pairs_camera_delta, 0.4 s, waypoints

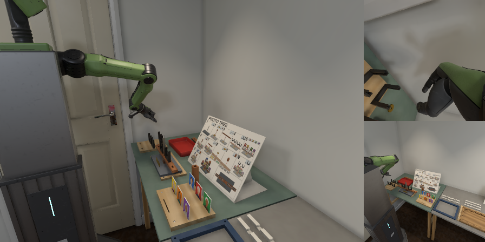R -195 -5 1411, 73 61 30, -18 -25 95, 13, tips 14 27 124, 15 67 125, 6 43 74, -10 40 66. Base. Camera 558, -3 -96 -28

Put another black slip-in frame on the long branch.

position x=-2 y=+28 z=+10 rotation rx=-0.2 ry=-0.7 rz=+0.5 grip=+1 thumb thumb_x=-1 thumb_y=-1 thumb_z=+0 index index_x=+0 index_y=+0 index_z=+0 middle middle_x=+0 middle_y=+0 middle_z=+0 ring ring_x=+0 ring_y=+0 ring_z=+0
